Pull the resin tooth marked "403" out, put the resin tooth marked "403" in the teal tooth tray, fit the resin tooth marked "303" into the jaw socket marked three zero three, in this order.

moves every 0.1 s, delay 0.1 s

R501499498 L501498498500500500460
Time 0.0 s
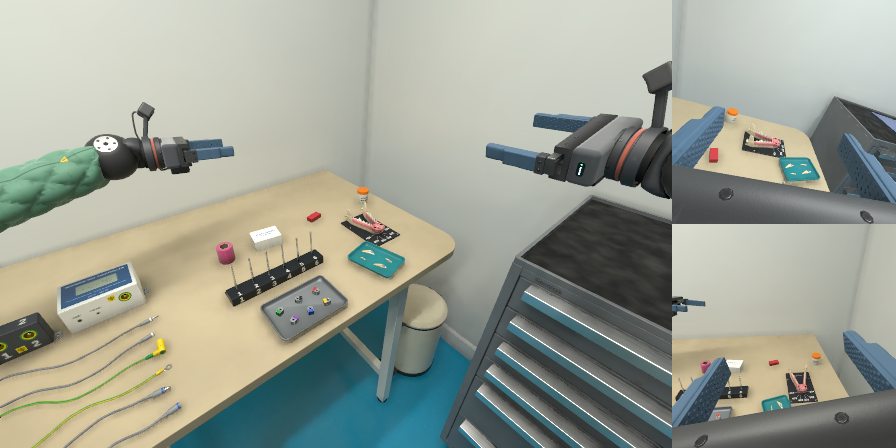C534 R570535367445507583580477555110e695533238 L438557417586507551551487415110e318572287

L506500501499501497460
L516503505497501492460
L526507509494501488460
R501499500 L532509512493501486463
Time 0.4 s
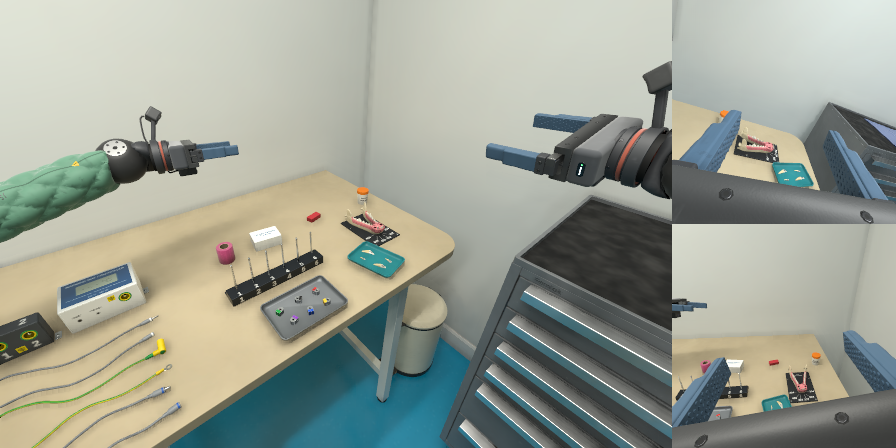C534 R570535367445507583580477555110e695533238 L443558419587502550549480415071e319576290

L538510513492501486500
L543513514491500487500
L545513515492500490500
L548516515492501493500
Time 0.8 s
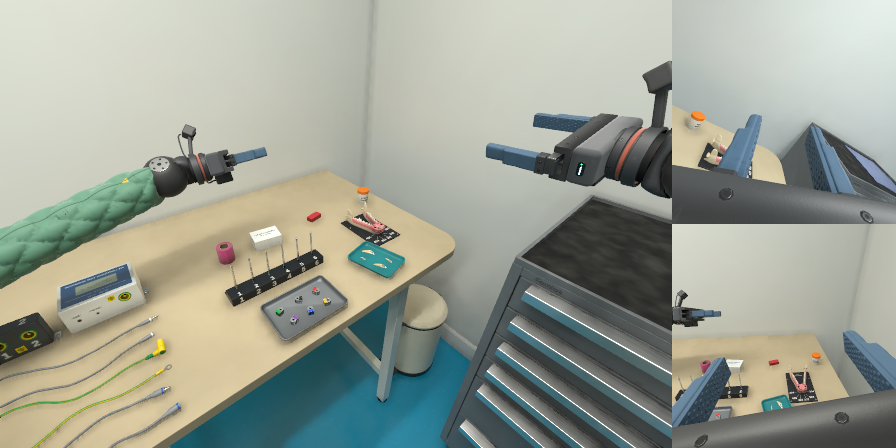C534 R570535366445507583580477556110e695533237 L459564425586491549542460419044e328591303

L549518515493502497500
L550520515494503501500
L551522516495505505500
L551523515498506509500
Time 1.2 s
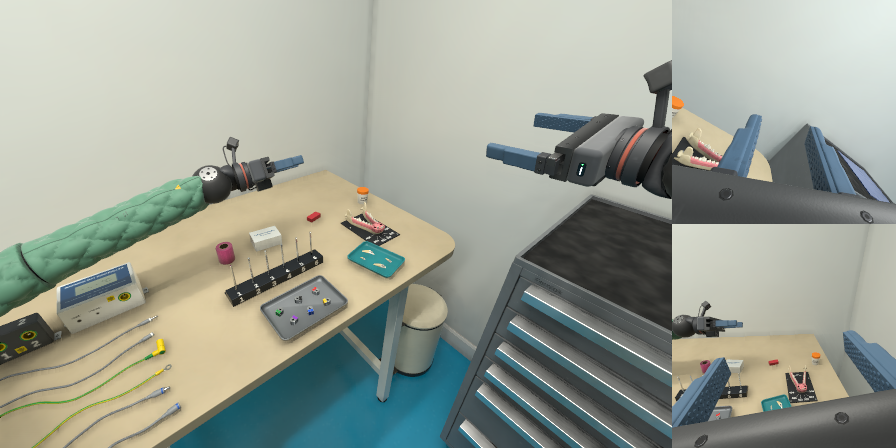C534 R570535366445507583580477555110e695533237 L480573432588493547538451421044e339596318

L547524513501507514500
L545525512503508518500
L543525511505509523500e533466541
L540525509507510526500e536461541
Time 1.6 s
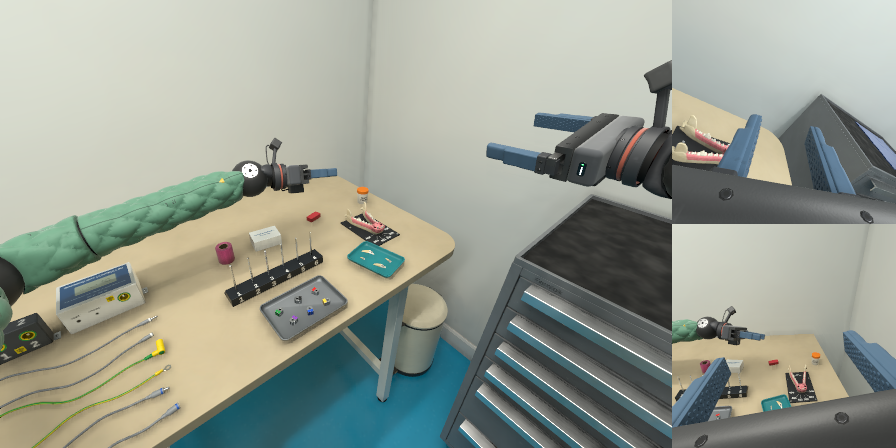C534 R570535366445507583580477555110e695533237 L500584439592512537538461416044e351588335

L539525508510512530500
L536527507511514534500
L533526505512515537500
L531525504514517540500
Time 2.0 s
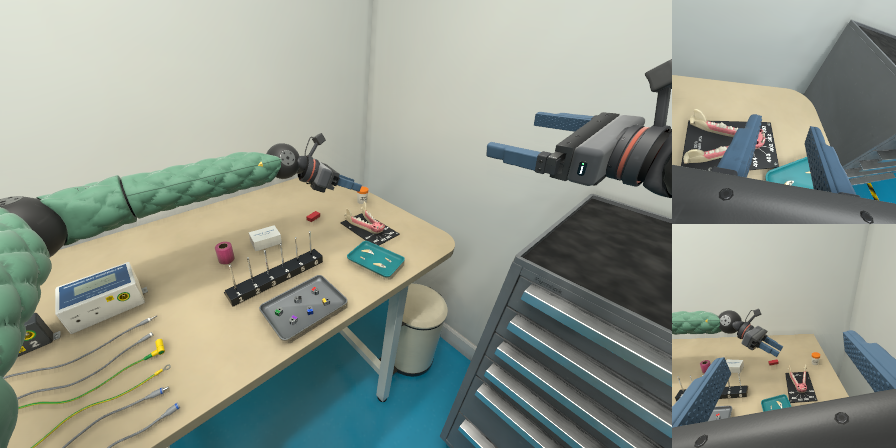C534 R570534366445507583580477556110e695533237 L516596443584548524532490406044e366572351

L527524502514518541500
L524523500514519542500e569460532
L521522499514520542500e574458528
L519521498513522543500
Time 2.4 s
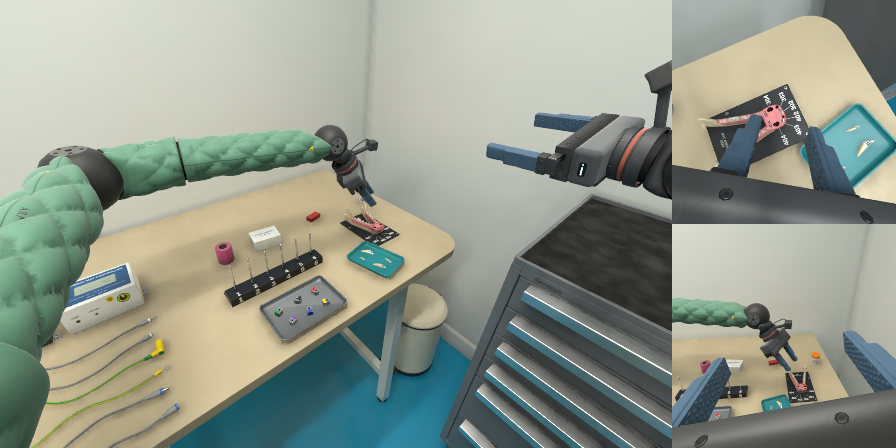C534 R570535366445507583580478555110e694533236 L528607444549585519501521402044e390555365

L516520497511522543500
L514518495510522542500
L511517495509521539500
L508515494507520536500
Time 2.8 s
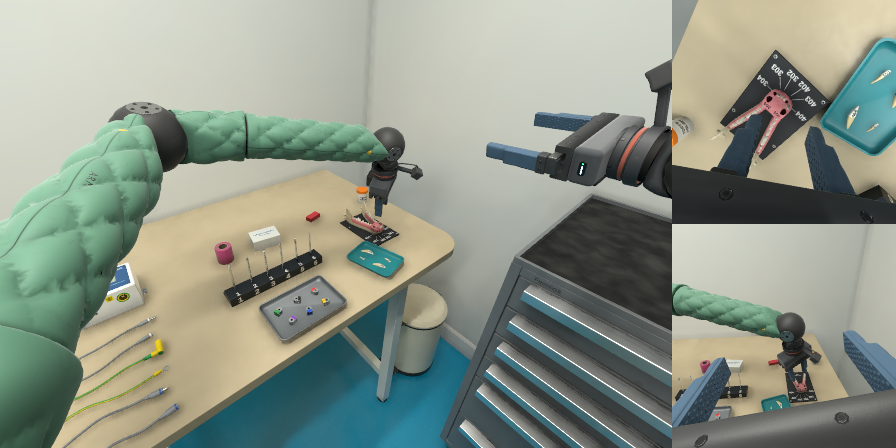C534 R569535366445507583580478555110e694533236 L534615443498597526456523413044e420539372

R497498499 L507512494505518532500
L505510494503514526500e555496500
L503507495502509518500e541499499
L501503496501505509500
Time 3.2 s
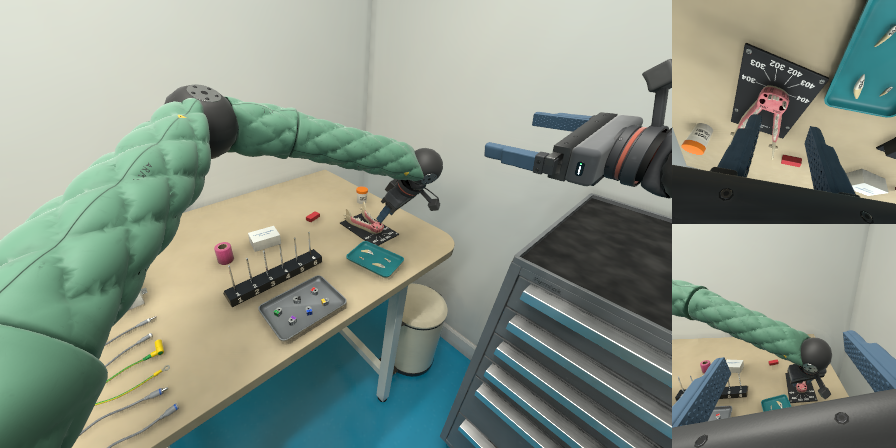C534 R569535366445507583580478556110e693533237 L537621442465586537431503428044e443532373

hold
hold
hold
hold
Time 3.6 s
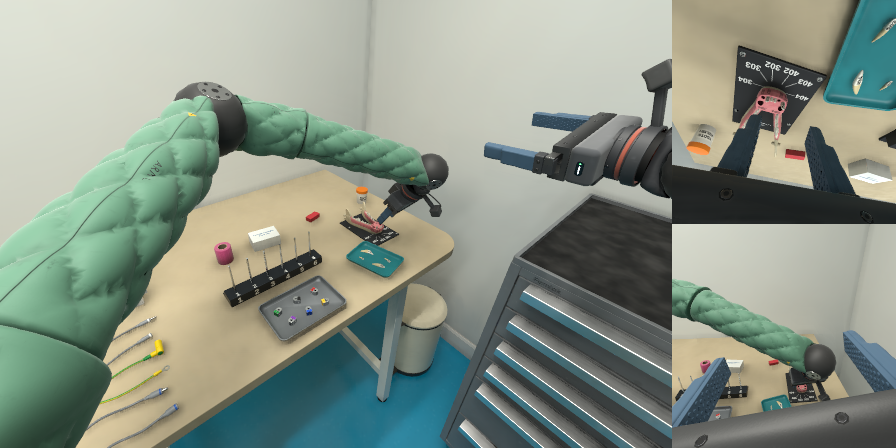C534 R569535366445507583580477556110e693533237 L537621442462585538429500430044e447531373

hold
R499498499 L498498498
hold
hold
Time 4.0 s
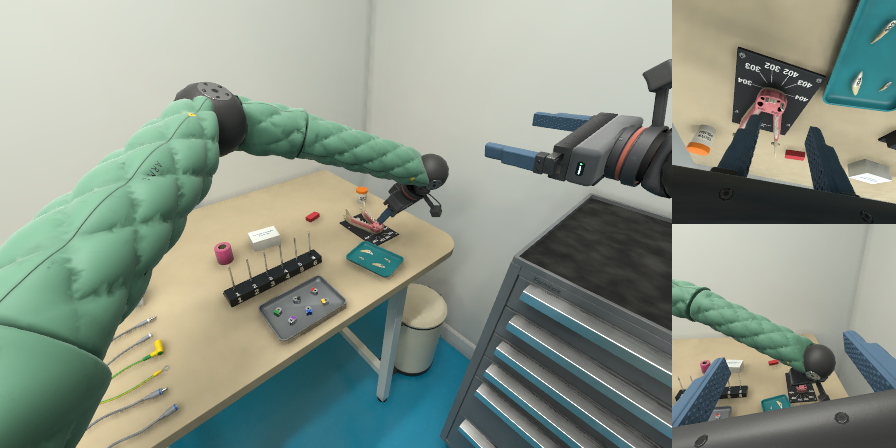C534 R569535366444507583580478556110e693533237 L537621441462585538429500430044e447531373

hold
hold
L495505504500500500469
L491511509
L489515512
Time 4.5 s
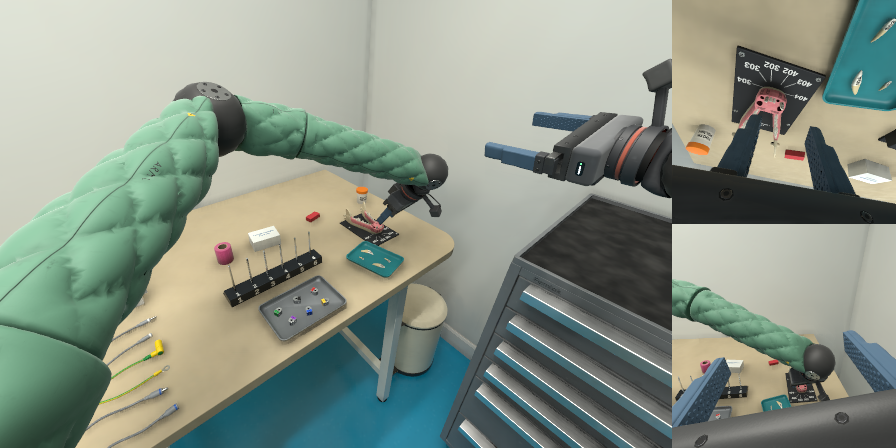C534 R569535366444507583580478556110e693533237 L536622442462585538429500430038e447532373

L489514511500501500500
L491512509
L494510506
L496506503
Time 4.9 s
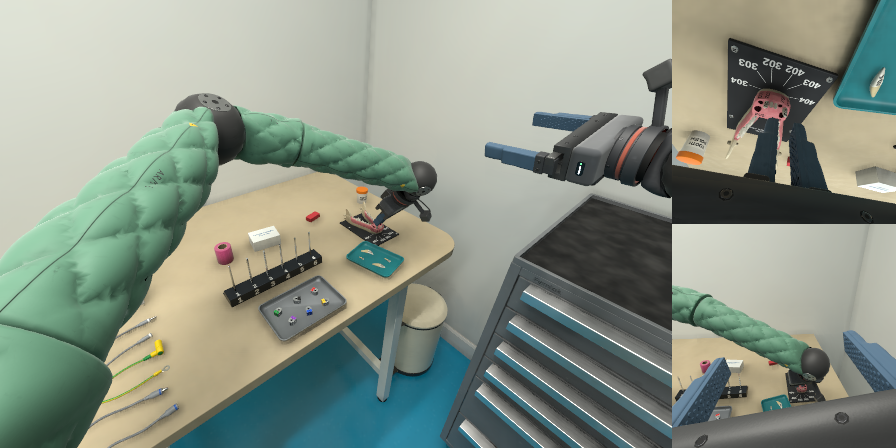C534 R569535366445507583580478556110e693533237 L532629447462585538429499430013e445536374

L497504501500501499500
L497503501
L497504501
L498503500501500500500
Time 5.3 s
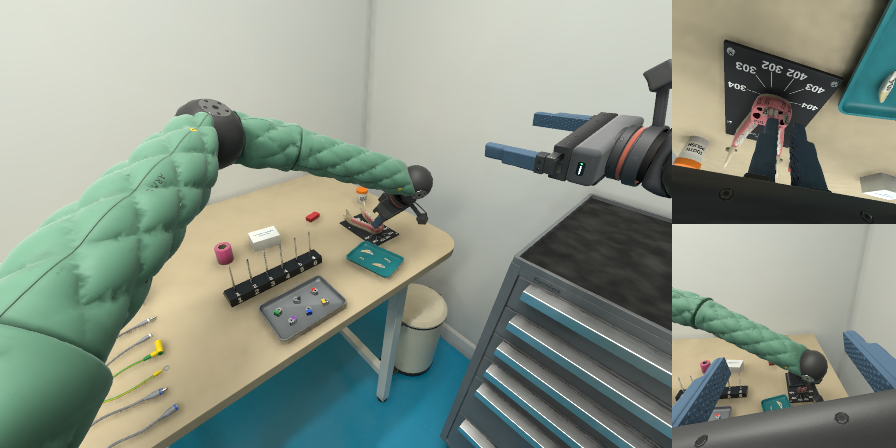C534 R569535366444507583580478556110e693533237 L531632448463585538428500431013e445538374

hold
L499500499
hold
L498499500500500500487
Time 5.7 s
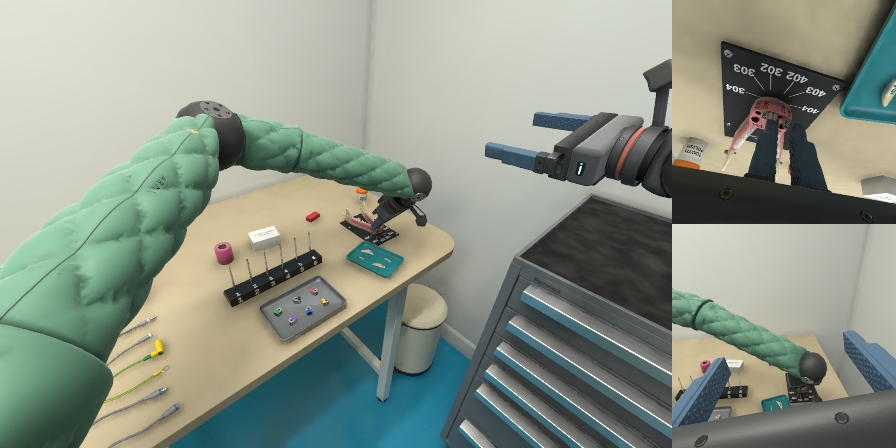C534 R569535366445507583580478556110e693533237 L531633448463585539428500431013e445538374

hold
hold
L499498499
hold
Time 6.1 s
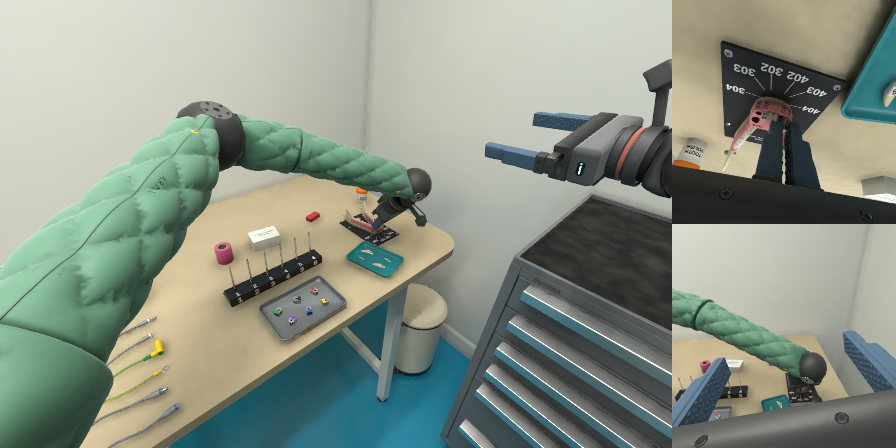C534 R569535366445507583580478556110e693533237 L531633448463585539428500431005e445539374

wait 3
L499497498
L499495498
L499492499
L499489499
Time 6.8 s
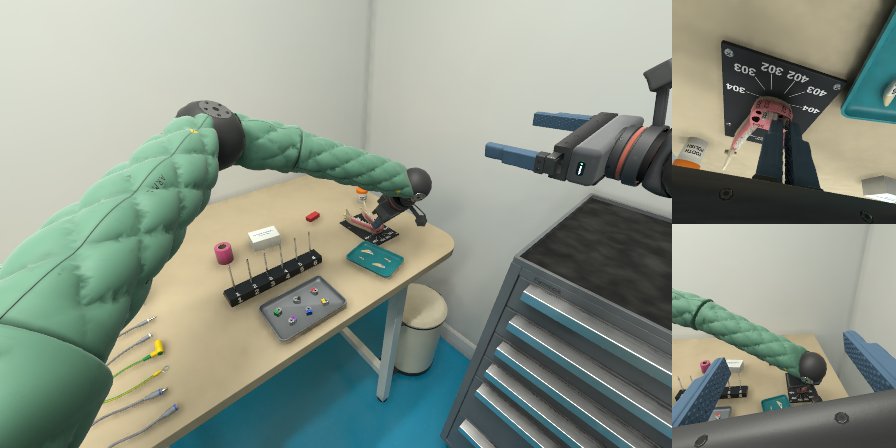C534 R569535366445507583580478556110e693533236 L531633448463585539428500431005e445538374

L499486498
L499484498500499500500
L498486497501497498500
L498489497503493494500
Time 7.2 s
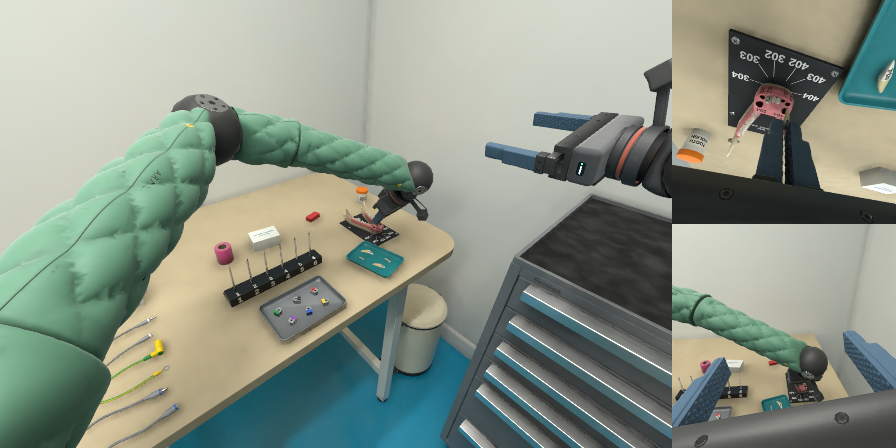C534 R569535366445507583580477556110e693533237 L531627448463585538429501430005e444536374

L498491494507485488500
L498491491510478483500
L497491488512473479500
L497492485512471477500
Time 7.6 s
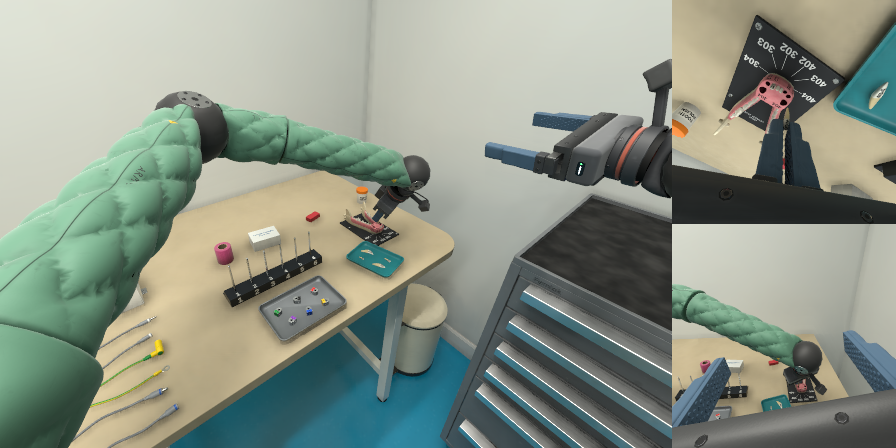C534 R569535366445507583580478556110e693533237 L530624446470586540450522416005e438535374

L496494481511470476500
L496495478509470476500e477508499
L495496475508470476500
L495496472507470476500
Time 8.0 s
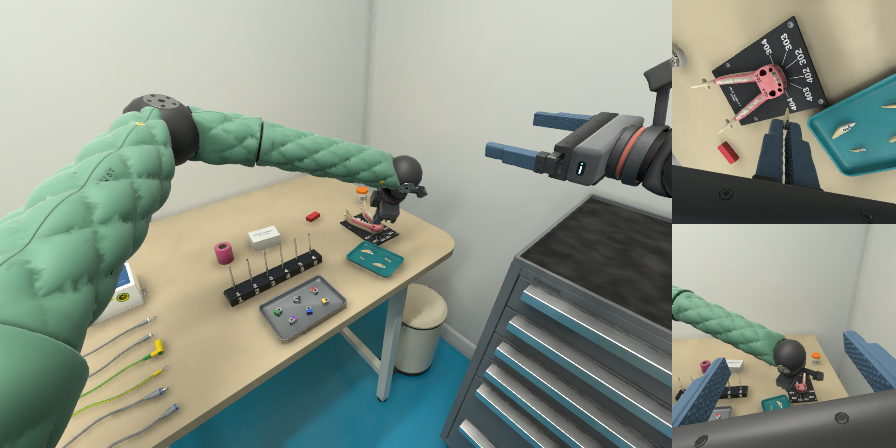C534 R569534366444507583580477556110e694532237 L529621438482588544501545410005e426536373

L494498468507469474500
L493498466505469474500
L493499464504468474500
L493500464503469475500
